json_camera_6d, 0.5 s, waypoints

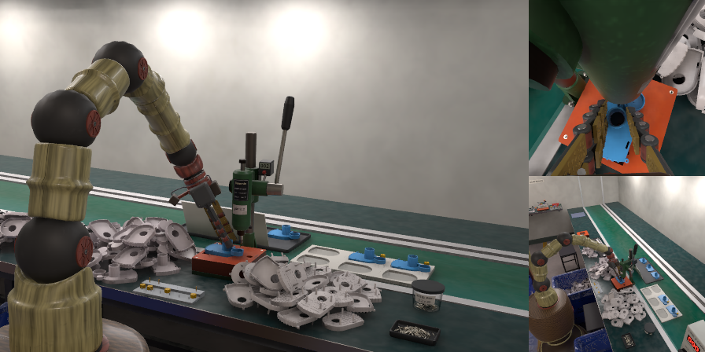R -104 176 1687, 43 87 22, 7 21 -98, 28. Base. Camera 596, 3 -98 -20
{"arm": {"position": [-0.104, 0.176, 1.687], "rotation": [0.899, -0.438, -0.027, 0.073, 0.209, -0.975], "gripper": 0.028}, "base": [0.000, 0.000, 0.000]}

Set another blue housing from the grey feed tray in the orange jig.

{"arm": {"position": [-0.107, 0.183, 1.689], "rotation": [0.877, -0.480, -0.039, 0.072, 0.212, -0.975], "gripper": 0.016}, "base": [0.000, 0.000, 0.000]}
